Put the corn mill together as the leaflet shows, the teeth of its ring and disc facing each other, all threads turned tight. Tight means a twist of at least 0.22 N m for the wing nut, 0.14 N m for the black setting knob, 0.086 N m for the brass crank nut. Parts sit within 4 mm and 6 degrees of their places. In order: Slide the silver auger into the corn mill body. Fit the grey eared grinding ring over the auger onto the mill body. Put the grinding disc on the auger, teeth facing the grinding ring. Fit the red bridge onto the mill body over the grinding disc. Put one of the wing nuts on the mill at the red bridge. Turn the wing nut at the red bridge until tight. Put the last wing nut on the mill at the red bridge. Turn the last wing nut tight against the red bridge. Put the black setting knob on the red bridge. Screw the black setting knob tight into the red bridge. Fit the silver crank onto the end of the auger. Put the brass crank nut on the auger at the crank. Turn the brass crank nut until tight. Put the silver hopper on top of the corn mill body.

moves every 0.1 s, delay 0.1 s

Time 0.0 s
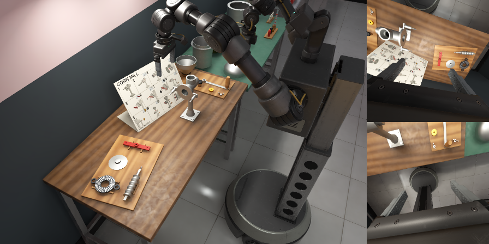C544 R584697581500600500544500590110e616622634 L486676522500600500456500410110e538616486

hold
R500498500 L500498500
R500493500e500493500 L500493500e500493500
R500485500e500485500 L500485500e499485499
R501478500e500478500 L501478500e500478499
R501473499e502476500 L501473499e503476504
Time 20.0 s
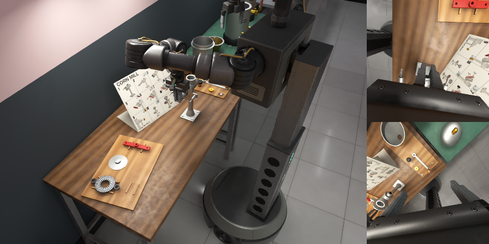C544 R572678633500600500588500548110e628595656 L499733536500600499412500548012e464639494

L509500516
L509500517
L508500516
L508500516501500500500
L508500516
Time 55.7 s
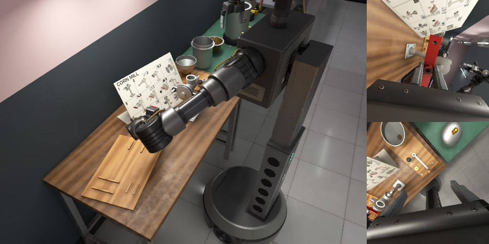C544 R572679633500600500588500548110e628595656 L481738525544525586510403523023e481676421

L526484516516502493500
L528485518515502494500
L530488521511501495500
L530492521507500497500e501514509
L525496518504500498500
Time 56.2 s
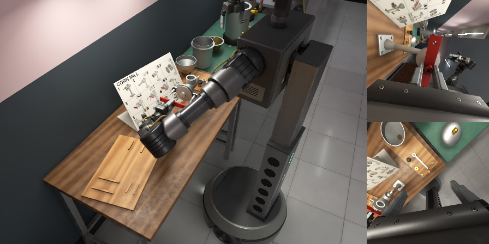C544 R572679633500600500588500548110e628595656 L494732533547502588501400502023e483684423

L517498513
L509500507
hold
hold
hold
L501500500
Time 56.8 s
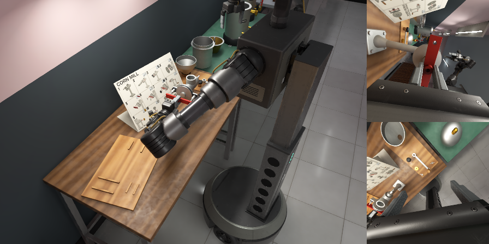C544 R572679633500600500588500548110e628596656 L500731537547500588500400500023e483687426

L502500502500500501500
L503500503
L503499505
L503499505
L503499506
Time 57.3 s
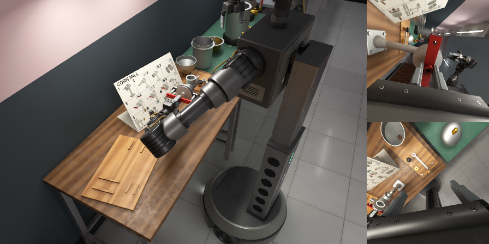C544 R572679633500600500588500548110e628596656 L501731539547500588501400500023e483687426

L503500505
L504500506
L503500505
L503499505
L503499505
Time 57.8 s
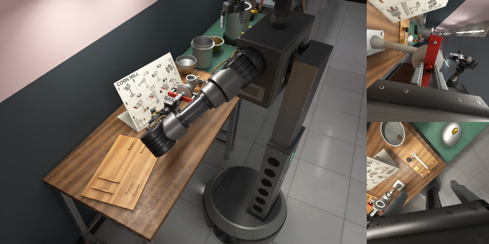C544 R572679633500600500588500548110e628596656 L502731542547500588501400500023e482689428

L504499506
L504499506
L503499505
hold
hold
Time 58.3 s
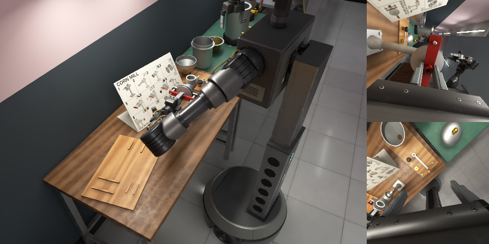C544 R572679633500600500588500548110e628596656 L503731544548500588501400500023e482690430

hold
L501500501500500500521
hold
hold
hold
hold
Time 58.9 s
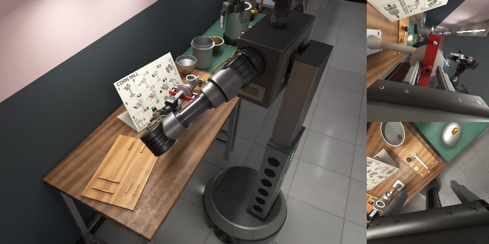C544 R572679633500600500588500548110e628596656 L504731544548500588501400500044e482690430

hold
L494500490500500500492
L488499480
L478495471497500501500
L470490470495500502500
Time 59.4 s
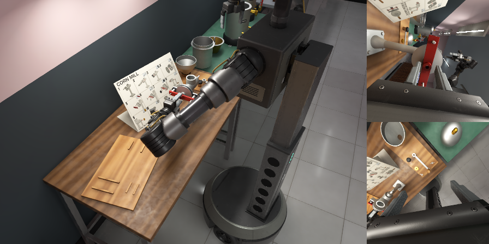C544 R572679633500600500588500548110e628596656 L499731538548502588501400501036e483686425

L462482483491502506500
L461478502488505509500
L466479524488509512500
L473484539489512513500
L477487546490513514500e468481557
